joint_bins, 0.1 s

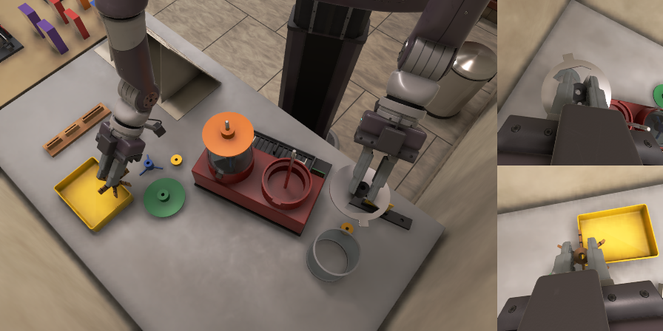R joints 24 64 42 64 1 -34 0, 541 -402 953, 64 -29 -72, -42 -91 -1, 22. L joints -9 4 73 88 0 -30 0, 496 123 1132, 70 -10 -70, -14 -99 0, 21. Torso joints 957. Base. Camera 756 -5 1667, -42 -12 -90, -27 96 0

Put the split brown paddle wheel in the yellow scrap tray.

134 146 118 111 127 137 128 34 128 128 128 128 128 128 128 33 128 128 128 128
